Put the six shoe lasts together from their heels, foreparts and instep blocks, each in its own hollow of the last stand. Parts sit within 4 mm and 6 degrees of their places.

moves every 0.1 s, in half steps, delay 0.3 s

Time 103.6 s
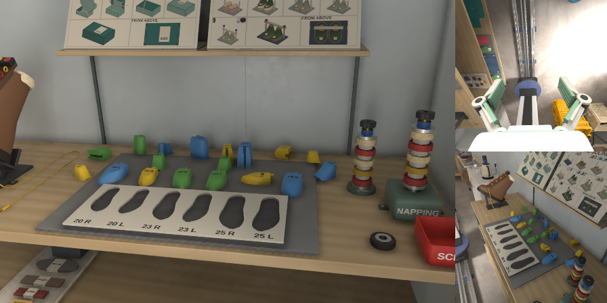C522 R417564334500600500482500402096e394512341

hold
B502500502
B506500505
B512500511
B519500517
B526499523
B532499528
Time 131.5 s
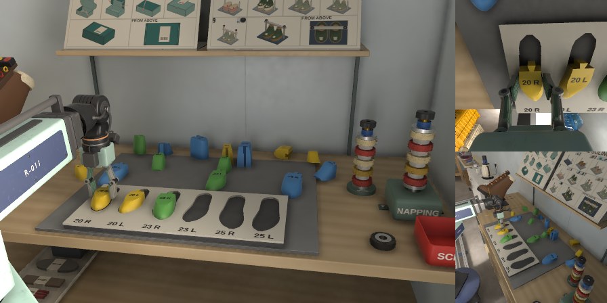C522 R415623488499600500599501484044e411567464

R500502500
hold
hold
R500480513
R497460530500502500500
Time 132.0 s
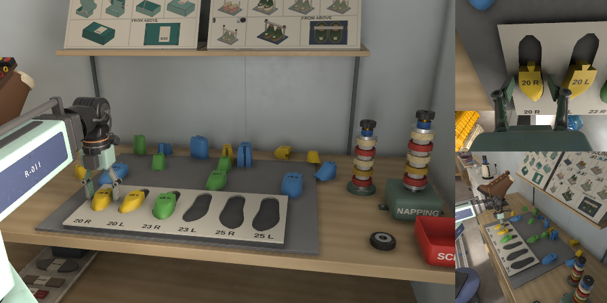C522 R415624488499600500599501483062e411568464

R495450559500504500500
R493454586500508500514
R491470610499508498500
R489484624499510498500
R488498630502510499500
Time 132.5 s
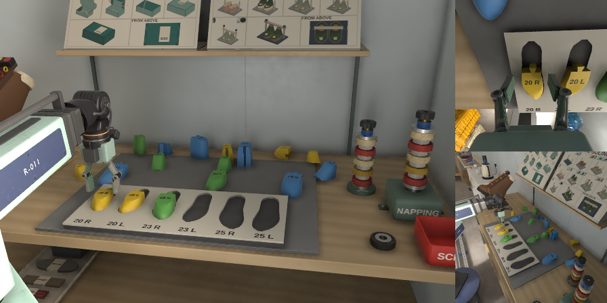C522 R414619492499600500598501483062e411565468

R487508631502510499500
R489514627502510499500
R488520617502508499500
R491520594500506500500
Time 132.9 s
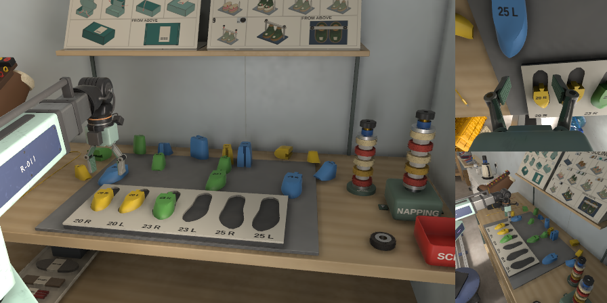C522 R413615511500600500597500478076e409561487

R494518565500504500500
R496512538
hold
hold
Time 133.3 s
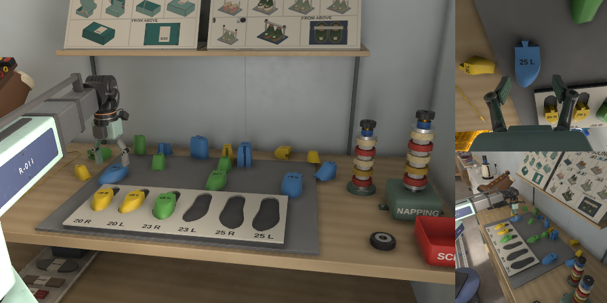C522 R411618530501600500596500473076e408563505

hold
hold
hold
hold
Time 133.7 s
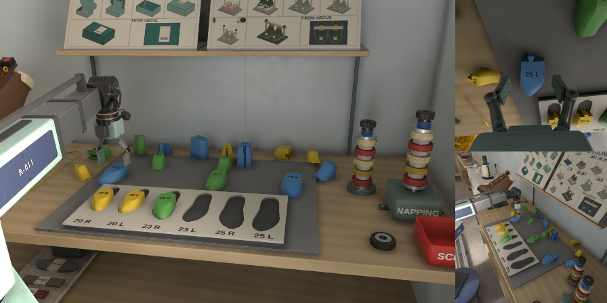C522 R410620535500600500596500472076e407565510

R503512500
R503524500
R504534502
R503536500
R503530500
R502522499
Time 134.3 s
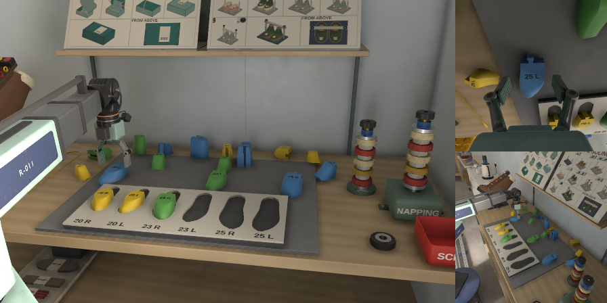C522 R410622535500600500596500472076e408566510

hold
R500506500
hold
R500500500500502500467
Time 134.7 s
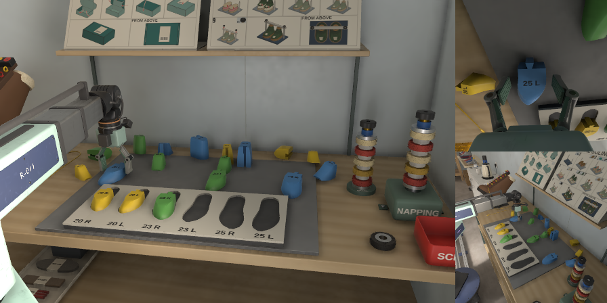C522 R411626535500600500596500472076e408570510

R500500500
hold
hold
hold
R500502500
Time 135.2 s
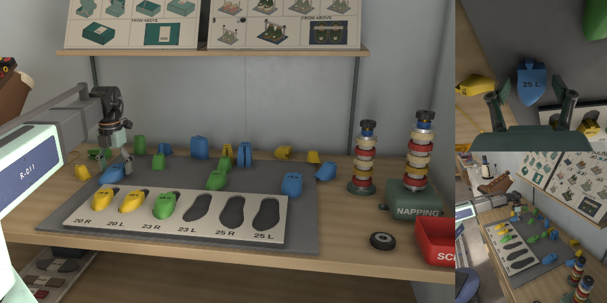C522 R411627535500600500596500471076e408571510

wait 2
R500492500
R502482499
R515468493
R533462485500498500500
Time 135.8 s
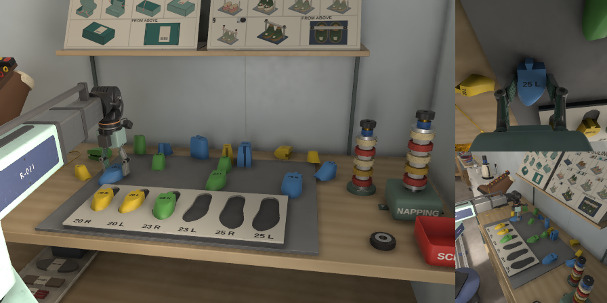C522 R411627535500600500596500471055e408571510

R569460468
R601460451500496500500
R628466437
R645472427500496500500
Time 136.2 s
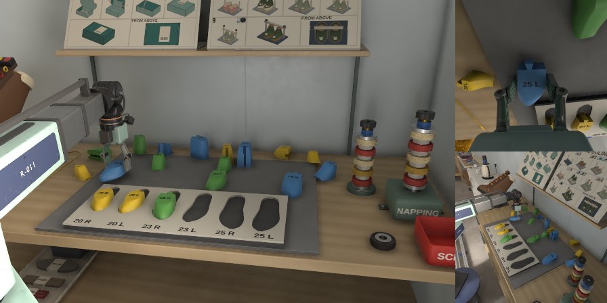C522 R414622534500600500596500472055e410568509

R651478421500496500500
R653482417500496500500
R652486412500496500500
R651490411499496498500
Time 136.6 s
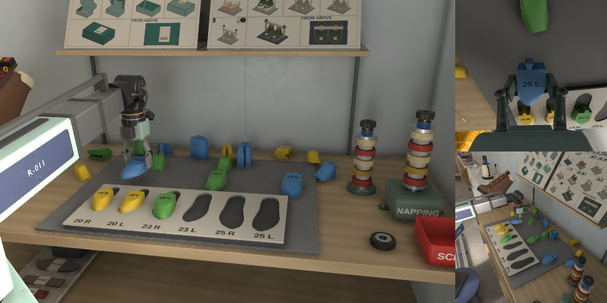C522 R434617524500600500596500474055e425563501

R649494409499496498500
R648496407499496498500
R646500404499496498500
R645504400500496500500
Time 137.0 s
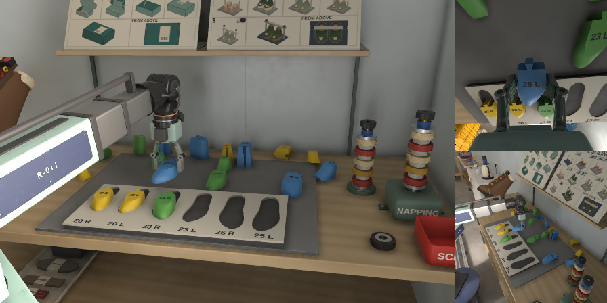C522 R459615510499600501597501476055e446561489

R644508398500494500500
R642510397
R640512396499496498500
R637514393499496498500
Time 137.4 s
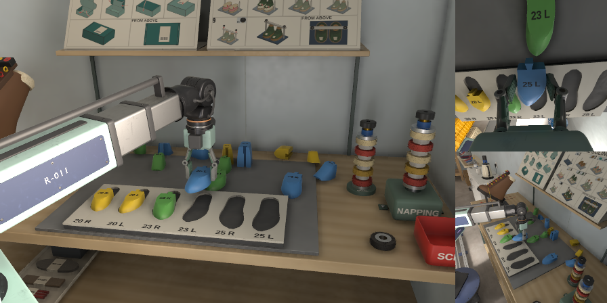C522 R483615495499600501598501478055e466561476

R631518395499496498500
R619520402499496498500
R593522421
R565522443499498498500
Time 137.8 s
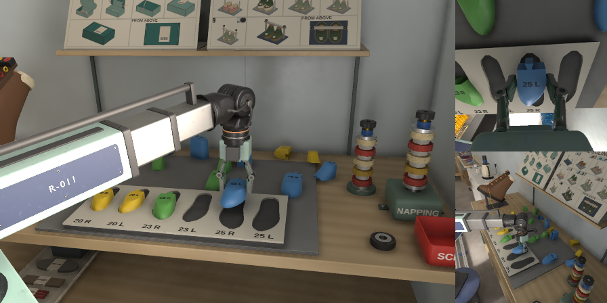C522 R506617478499600501598501481055e486562463

R536516468
R516510485
hold
hold
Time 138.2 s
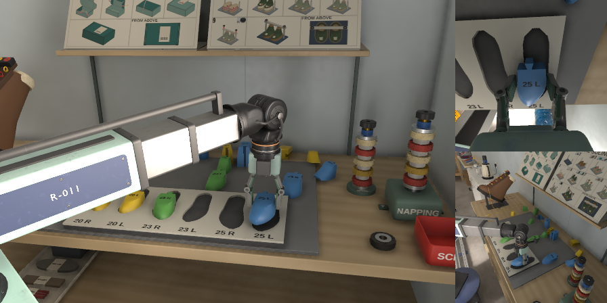C522 R521621466499600500598501482055e501565451

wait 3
R500504497
R500508497
R499512496
R500514497499500498517
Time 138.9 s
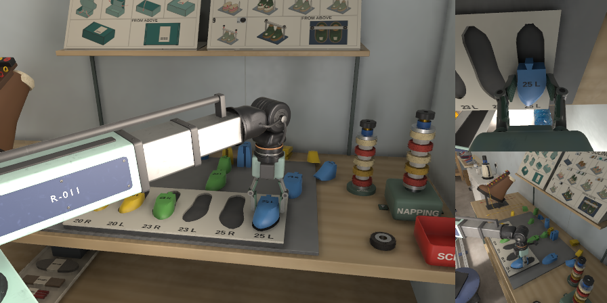C522 R522622465500600500598500482055e502566450

hold
R500506500
hold
hold
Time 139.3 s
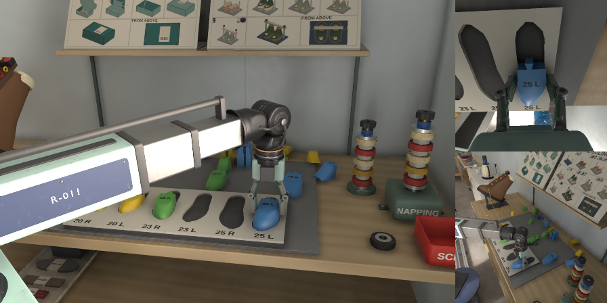C522 R522623464500600500598500482055e502568450

hold
hold
hold
R507474512500502500500
R515452529500504500500
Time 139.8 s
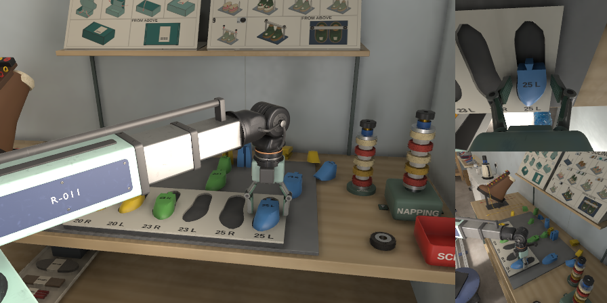C522 R522624464501600500598499482072e502568450

R528442559500506500500
R541450587500510500504
R552468611500512500500
R560484625501514502500
R562502631501514502500
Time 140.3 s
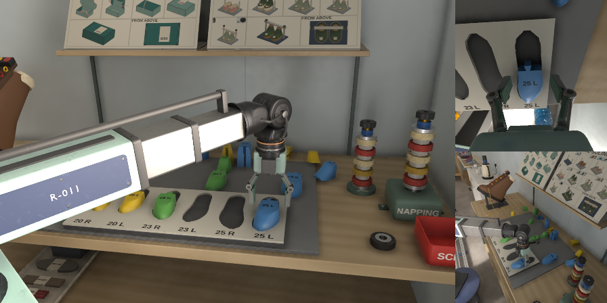C522 R524618468501600500598499481072e504564453

R563512633501514502500
R560520628502514499500
R557522618502512499500
R544524594502510499500
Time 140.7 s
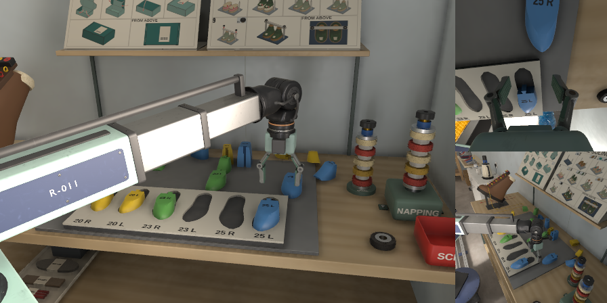C522 R533614487500600500597500474076e514560471

R534522567
R519516538500504500500
R508508517
hold
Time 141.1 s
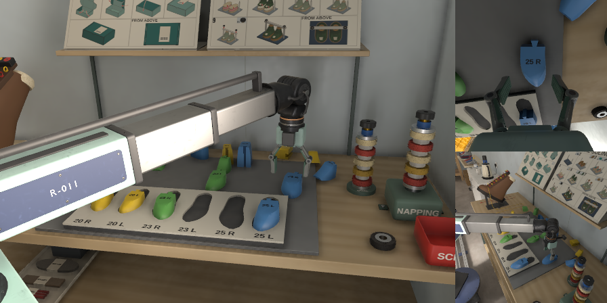C522 R542618507500600500594500467076e523563490

hold
hold
hold
hold
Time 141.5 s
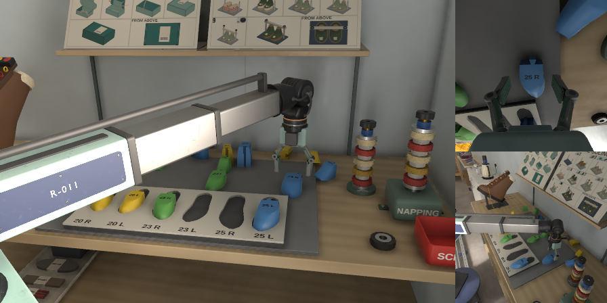C522 R544620511500600500594500465076e526564494

R500512497
R501524494
R501534494
R501534494
R500528497
R500522500
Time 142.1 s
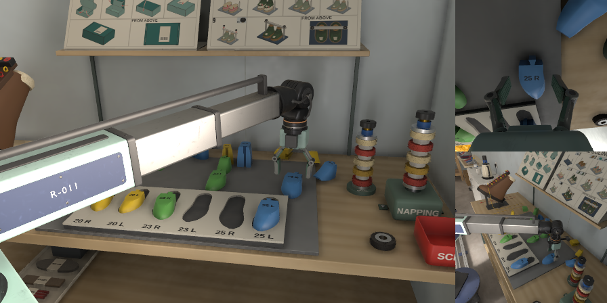C522 R544622511500600500594500465076e526566494

R500512500
R500506500
hold
R500500500502500499467
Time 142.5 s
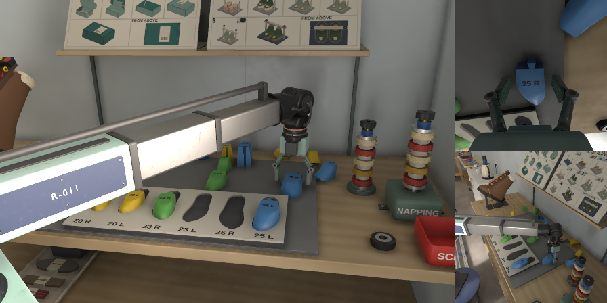C522 R544626511500600500594500465076e526570493

R500500500
hold
hold
R500502500
hold
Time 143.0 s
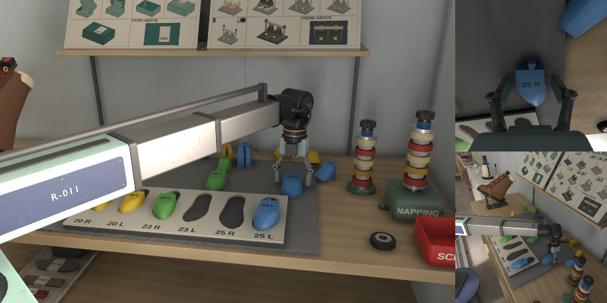C522 R544627510501600500594500465067e526571493

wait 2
R487474500
R470450497500498500500
R441432482500496500500
R417434460498492501500
R403446435498490501500
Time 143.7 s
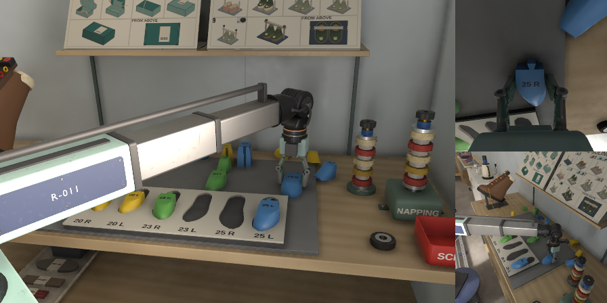C522 R544626510501600501594500465055e525570493

R396458416498488501500
R398472402500488500500
R400484395500488500500
R405498391500488500500
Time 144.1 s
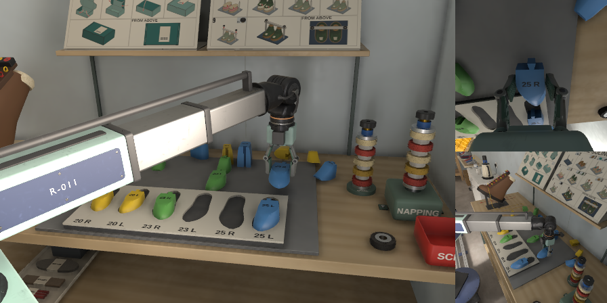C522 R533616505501600500595500469055e515561488

R408508392498488501500
R413522393498488501500
R421534399498490501500
R438542419498492501500
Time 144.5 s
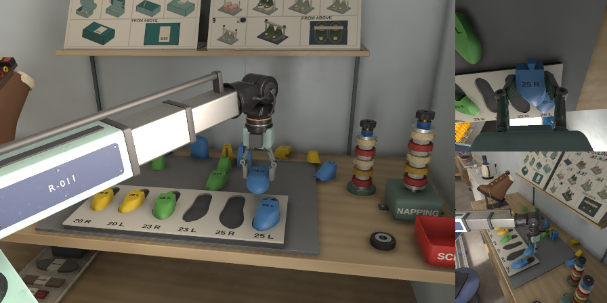C522 R517613489501600501597499475055e498559471

R456540443
R476530468500496500500
hold
hold
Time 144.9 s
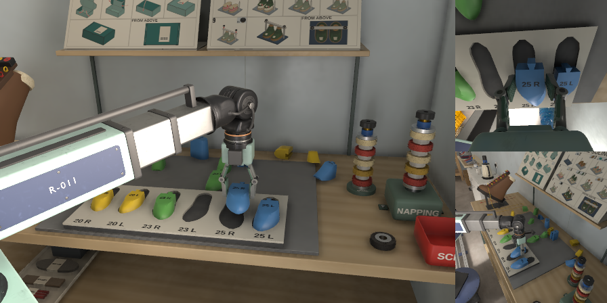C522 R504617472500600500598500481055e485563455

hold
hold
hold
hold
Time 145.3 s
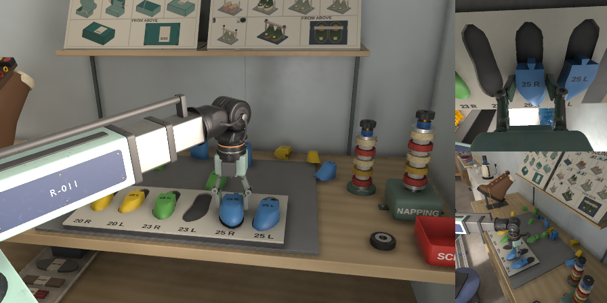C522 R501621468500600500598500483055e482566451

R500504500
R500510500
R500514500
R500516500500498500517
hold
R500506500
hold
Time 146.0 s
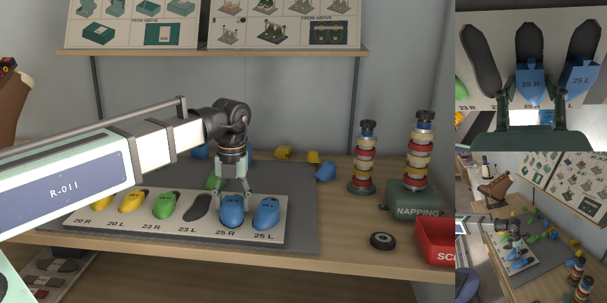C522 R501623468500600500598500483055e482567451

hold
hold
R501482514
R504464535
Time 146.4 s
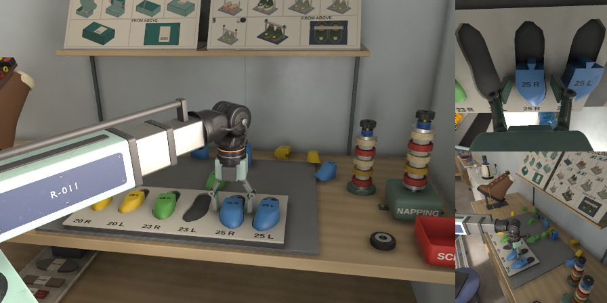C522 R501624468500600500599500484072e482568451

R505452569
R506454601
R500466628
R490480646
R477496651500498500500
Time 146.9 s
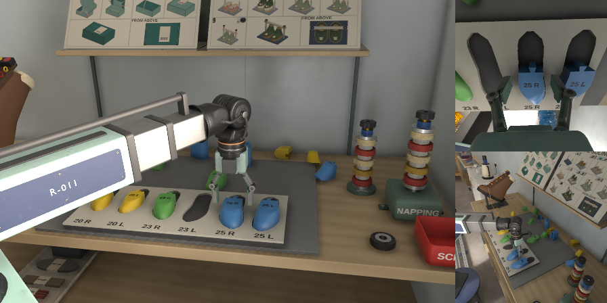C522 R501620473500600500599500484072e483565456

R465508649
R455516642
R450522629501498502500
R455522600
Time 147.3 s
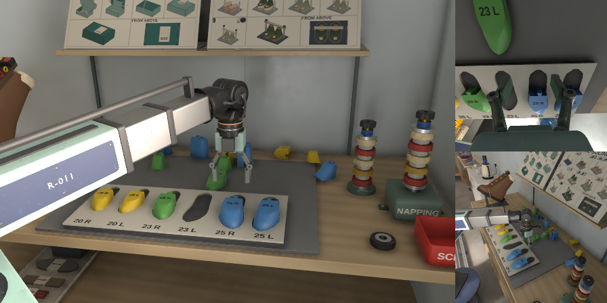C522 R500615495500600500599500484072e484561476

R464520568
R478514537
hold
hold
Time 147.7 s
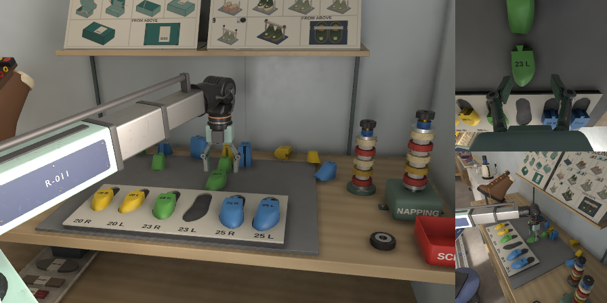C522 R492618516500600500599500485072e478563495

hold
hold
hold
hold
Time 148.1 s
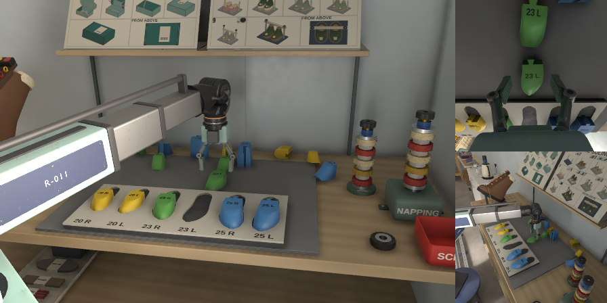C522 R489620521500600500599500485072e476565500

R502510499
R503522498
R503530498
R502532499
R500526500
R500520500
